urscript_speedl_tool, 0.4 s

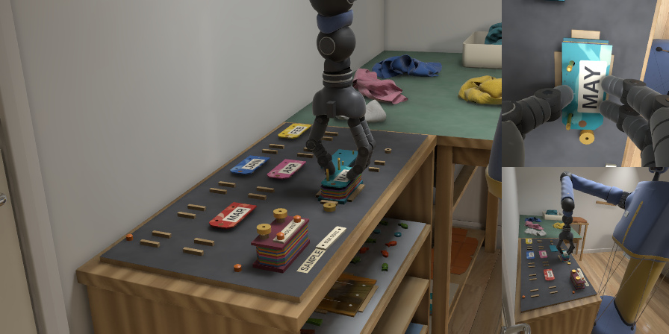R 155 548 1406, 2 100 -2, 89 -2 -45, 30, tips 0 -25 177, 15 27 179, -15 27 178. Base. Camera 617, -2 36 93, 100 6 0

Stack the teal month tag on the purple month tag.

speedl(in_tool([-0.001, -0.001, 0.014, 0.00, 0.00, 0.00]), a=5)
rq_move(229)
set_thumb([0.000, 0.000, 0.000])
set_index([0.000, 0.000, 0.000])
set_middle([0.000, 0.000, 0.000])
set_base([0.000, 0.000, 0.000])
